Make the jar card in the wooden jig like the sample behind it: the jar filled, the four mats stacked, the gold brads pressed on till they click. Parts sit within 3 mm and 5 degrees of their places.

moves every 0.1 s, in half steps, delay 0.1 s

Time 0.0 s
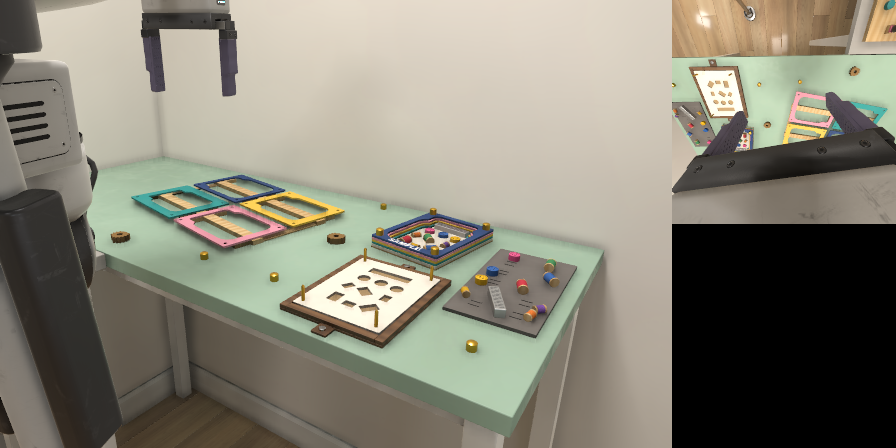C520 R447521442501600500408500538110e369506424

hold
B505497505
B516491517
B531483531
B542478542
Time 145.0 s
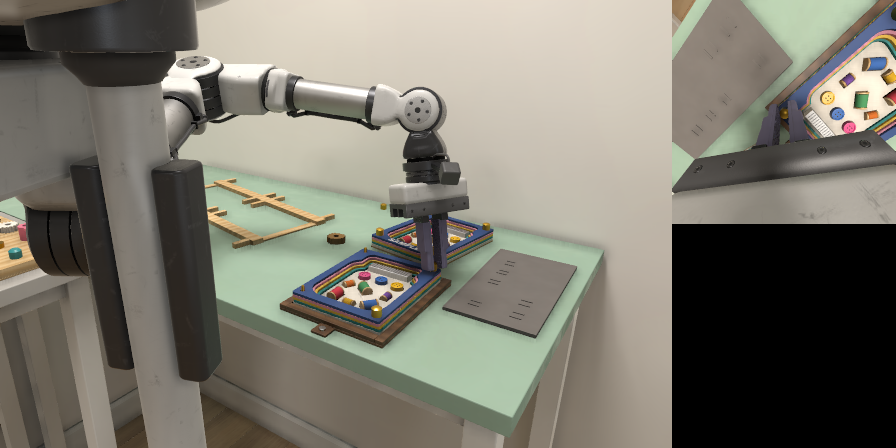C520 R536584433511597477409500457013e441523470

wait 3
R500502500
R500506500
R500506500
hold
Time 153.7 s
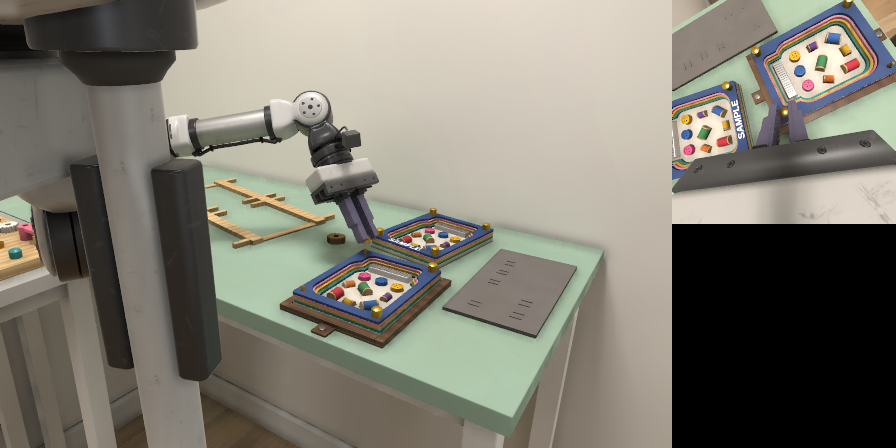C520 R512580450540579453424500435013e399550468

R500514503
R500514500
R500514500
R500512500
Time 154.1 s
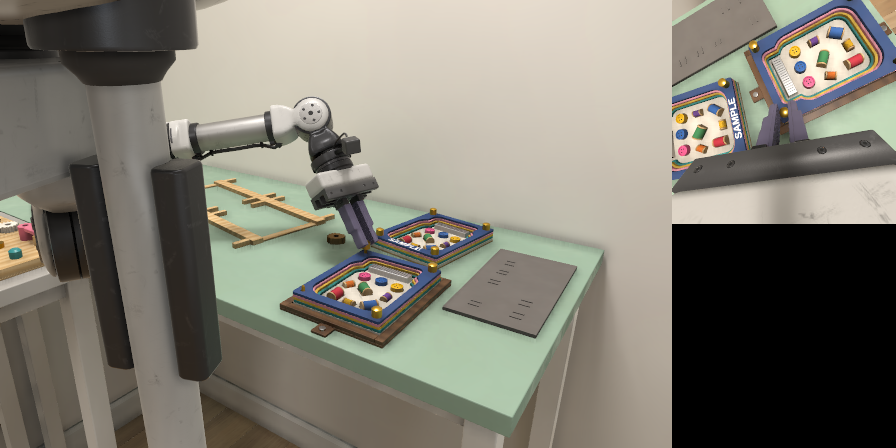C520 R512583451540579453424500435013e399551468

hold
R500504500
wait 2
R500502500501500501500
hold
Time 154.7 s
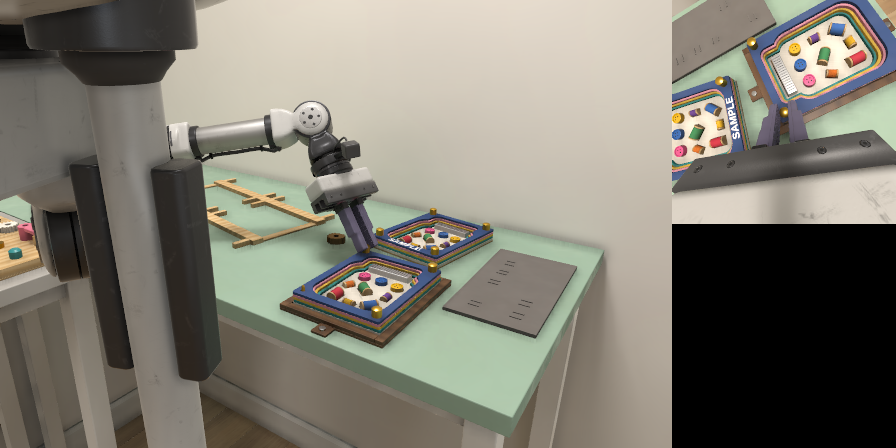C520 R512584451540578453424500435013e399552468

hold
R500502500500500500510
R500502500500500500508
hold
hold
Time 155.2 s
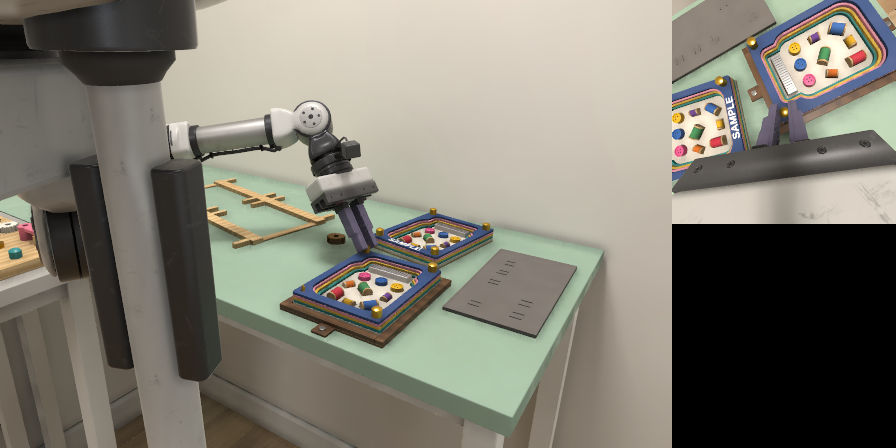C520 R512584451540579453424500435013e399552468

hold
hold
R500498500
R500488500
R499478499
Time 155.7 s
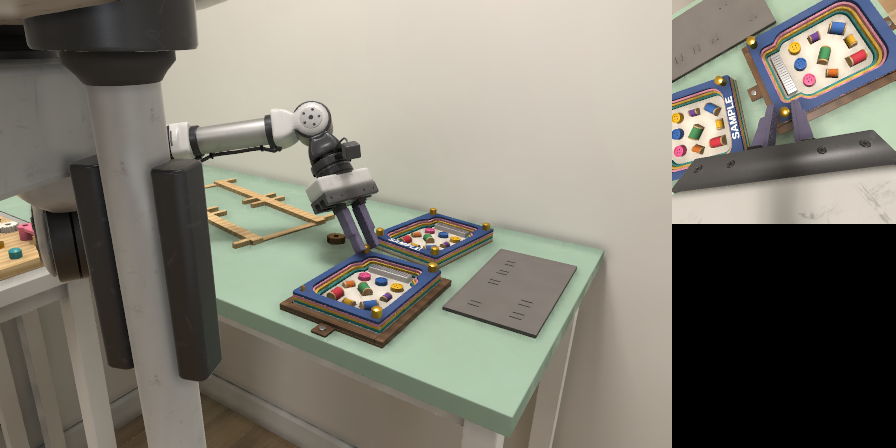C520 R512585451540579453424500435021e399552468

R495478493
R491488489
R488498486
R490504488
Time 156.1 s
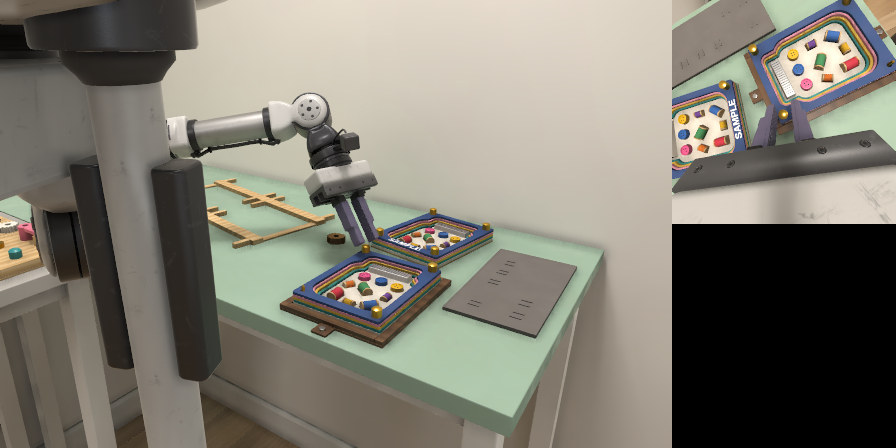C520 R511581450540579453424500435021e398550468

R494510492
R500516494
R501522496
R503526494
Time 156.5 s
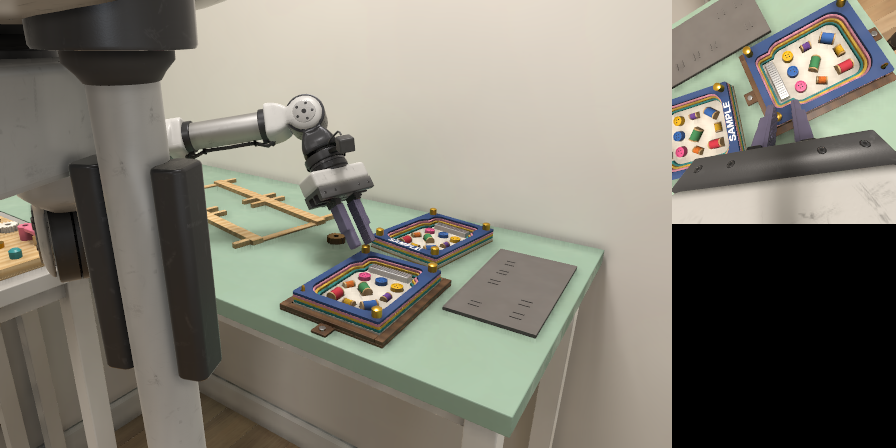C520 R509581448541579454424501435021e396551467

R501526496
R501522496
R500514497
R499504499
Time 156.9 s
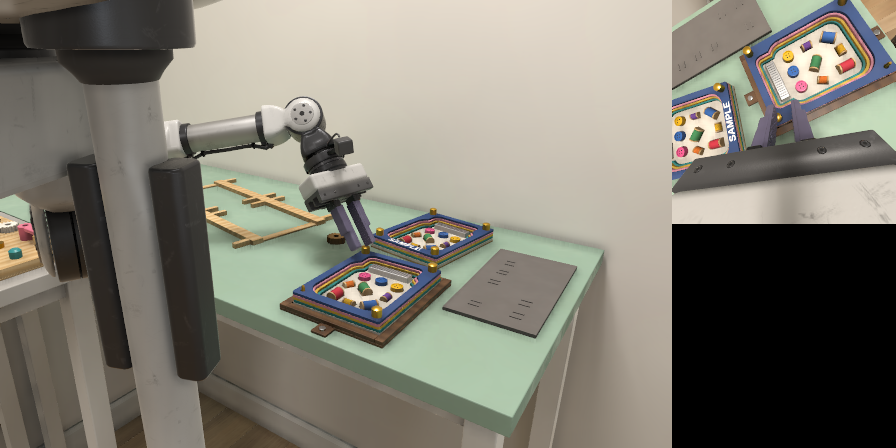C520 R510582448542578454424502435021e396551467

R497498500
R499494501
R509494511
R518498519
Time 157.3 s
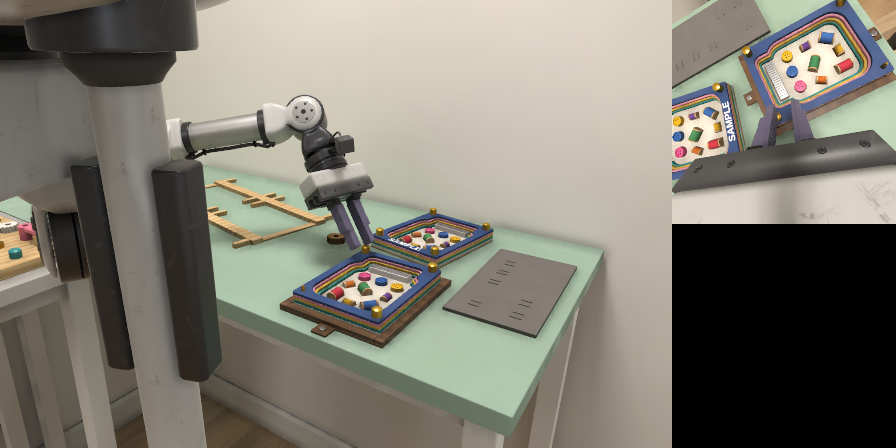C520 R509582448540579453424501435021e396551467

R515510516
R506518508
R500518500
R500512500
